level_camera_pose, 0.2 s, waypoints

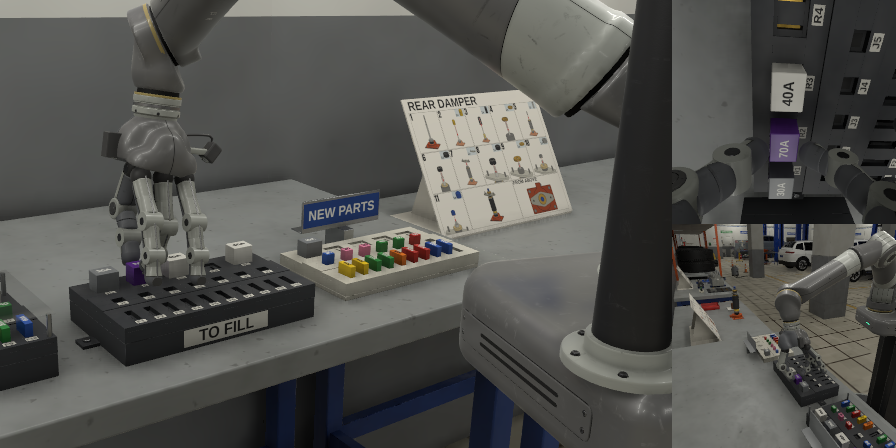R -237 373 1064, -10 98 -16, 63 -6 -77, 24, tips 0 -25 175, 30 95 176, 0 23 177, -30 95 176. Camera 1317, 1 29 96, 100 -4 0
R441593516490598484563494423024t500500500i500500500m500500500r500500500

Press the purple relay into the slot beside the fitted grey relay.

R441590516490598484563494423037t500494500i500517491m500506500r500517490
